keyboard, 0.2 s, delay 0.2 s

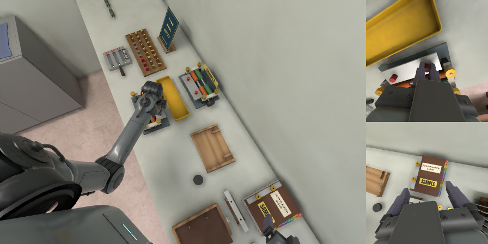R 338 700 -127, 38 82 43, 75 0 -66, 94. L -124 837 384, 0 100 0, -16 0 -99, 15. Base. Head 42 69. Camera 902, 0 93 36, 100 0 0

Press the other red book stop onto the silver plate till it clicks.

L> z11
